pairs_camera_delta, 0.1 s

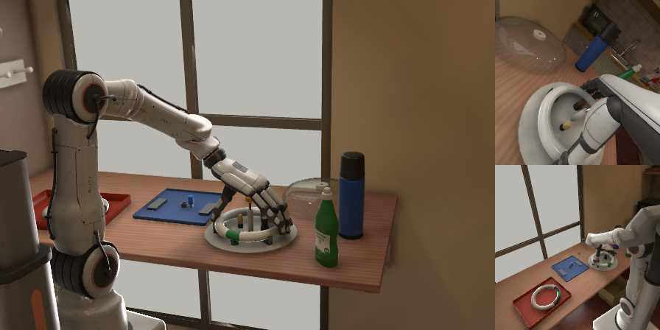R 10 157 1545, 6 95 30, 96 2 -28, 136, tips 27 -38 164, 32 168 168, 5 168 176, -20 161 170, -46 160 137. Base. Camera 1433, -3 -95 -31

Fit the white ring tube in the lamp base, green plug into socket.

position x=+0 y=+5 z=+2 rotation rx=-0.1 ry=+0.1 rz=+0.1 thumb thumb_x=-7 thumb_y=+8 thumb_z=+3 index index_x=-1 index_y=-15 index_z=+7 middle middle_x=+1 middle_y=-15 middle_z=+4 ring ring_x=+2 ring_y=-15 ring_z=+5 little little_x=-1 little_y=+3 little_z=-3 | base forward=+0 left=+0 turn_left=+0.0
